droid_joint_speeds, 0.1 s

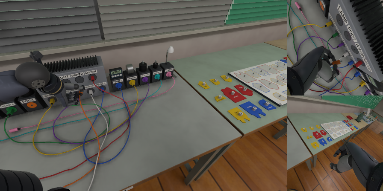R joints 87 86 -46 119 -92 93 -123, 430 -381 1090, 8 24 -97, 94 -34 -1, 13, tips 15 27 125, 15 67 126, 7 43 74, -10 40 66, -22 39 60. L joints 104 101 -99 131 -108 75 -11, 440 425 920, 77 -34 -54, 24 -62 75, 2, tips 17 -34 106, 19 -58 108, 7 -45 63, -10 -43 56, -22 -42 51. Torso joints 578. Base. Head 20 43. Camera 128 29 1295, 69 25 -68, 34 -94 0

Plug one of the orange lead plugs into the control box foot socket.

[-0.02, 0.03, -0.02, 0.02, 0.00, -0.04, 0.00, 0.86, 0.000, 0.000, 0.000, 0.000, 0.000, 0.000, 0.000, 0.000, 0.000, 0.000, 0.000, 0.000, 0.000, 0.000, 0.000, 0.29, 0.30, -0.13, -0.31, 0.32, 0.07, 0.01, 1.00, 0.000, 0.000, 0.000, 0.000, 0.000, 0.000, 0.000, 0.000, 0.000, 0.000, 0.000, 0.000, 0.000, 0.000, 0.000, 0.010, 0.000, 0.000, 0.00, 0.00, 0.00]
